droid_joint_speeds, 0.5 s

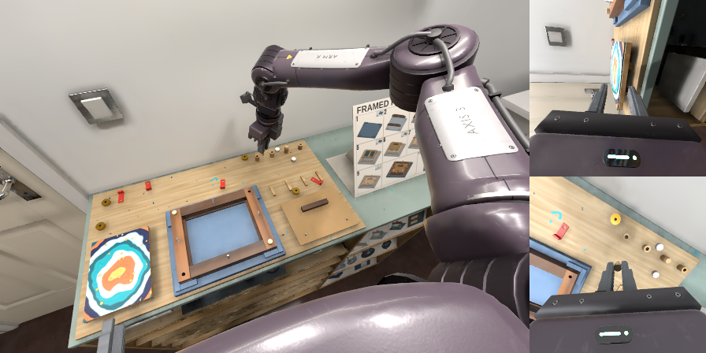R joints 103 29 -120 71 -63 17 101, 621 -204 124, 12 7 -99, 55 -83 1, 12. L joints -30 61 -69 119 84 8 -56, 276 265 51, 99 1 -16, -16 0 -99, 36. Torso joints 817. Base. Camera 125 -26 632, 58 -22 -78, -35 -94 0

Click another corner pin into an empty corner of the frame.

[0.04, -0.02, 0.17, 0.77, -0.02, -0.30, 0.55, 1.00, 0.00, 0.00, 0.00, 0.01, 0.00, 0.00, 0.00, 0.68, -0.001, 0.000, 0.000, 0.000]
